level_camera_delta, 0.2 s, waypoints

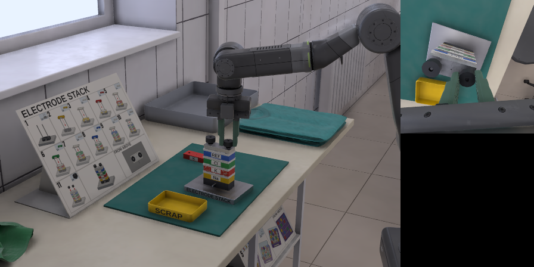R 76 580 1475, 0 100 0, 98 0 -18, 24. Camera 739, 0 35 94, 100 0 0

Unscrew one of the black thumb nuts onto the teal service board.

R500500500500398500494
